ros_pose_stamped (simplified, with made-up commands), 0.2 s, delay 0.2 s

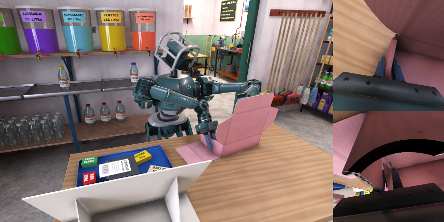R 507 36 886, 61 7 -79, -11 99 0, 18. L 477 287 881, 45 6 -89, 16 -99 1, 19. Base. Camera 1210 -424 1429, -87 27 -40, 30 95 0
right_pose: {position: {x: 0.5067, y: 0.0363, z: 0.8861}, orientation: {x: -0.052, y: 0.944, z: 0.020, w: 0.325}}
right_gripper: {position: 0.0183}
left_pose: {position: {x: 0.4775, y: 0.2866, z: 0.8815}, orientation: {x: -0.969, y: -0.078, z: -0.233, w: 0.013}}
left_gripper: {position: 0.0186}
base: {forward: 0.0000, left: 0.0000, turn_left: 0.000}

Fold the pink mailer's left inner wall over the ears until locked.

right_pose: {position: {x: 0.5067, y: 0.0363, z: 0.8857}, orientation: {x: -0.052, y: 0.944, z: 0.020, w: 0.325}}
left_pose: {position: {x: 0.4772, y: 0.2869, z: 0.8812}, orientation: {x: -0.969, y: -0.078, z: -0.233, w: 0.013}}
left_gripper: {position: 0.0079}
base: {forward: 0.0002, left: 0.0000, turn_left: 0.000}
